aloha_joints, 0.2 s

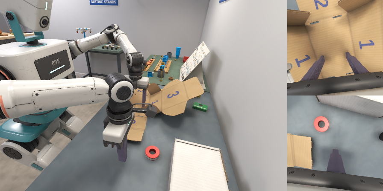R joints 114 42 -116 85 -73 84 -138, 521 -281 843, 0 -3 -100, -8 -100 3, 0. L joints 113 14 -118 81 -64 74 -38, 504 66 815, 0 1 -100, 99 -10 0, 80. Torso joints 216. Base. Camera 612 -553 1255, -9 85 -52, 99 12 3
[1.965, 0.249, -2.054, 1.415, -1.119, 1.289, -0.668, 0.62, 1.991, 0.739, -2.023, 1.478, -1.274, 1.471, -2.405, 0.00, 0.216, 0.000, 0.000, 0.000]

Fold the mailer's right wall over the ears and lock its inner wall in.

[1.951, 0.246, -2.064, 1.422, -1.131, 1.263, -0.658, 0.62, 1.923, 0.596, -1.988, 1.364, -1.266, 1.451, -2.430, 0.00, 0.215, 0.000, 0.000, 0.000]
